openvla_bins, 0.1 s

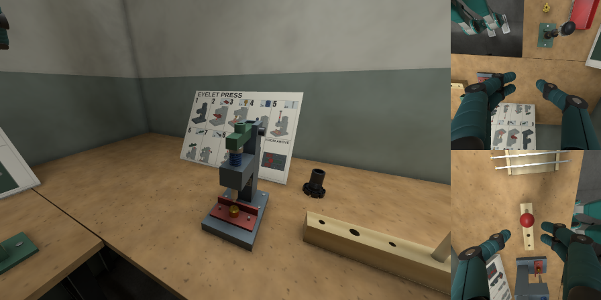R 316 17 170, -1 92 39, -46 35 -82, 49, tips 0 -34 146, 12 33 147, -12 32 147. L -278 -129 162, 2 92 39, -90 -16 40, 33, tips 0 25 145, 12 -24 147, -12 -25 147. Base. Head 11 23. Camera 283, 0 -92 -39

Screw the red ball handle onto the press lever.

128 130 129 127 127 127 100 128 128 128 128 128 128 128 128 128 128 128 128 128 128 128 67 128 128 128 128 128 128 128 128 128 128 128 128 128 128
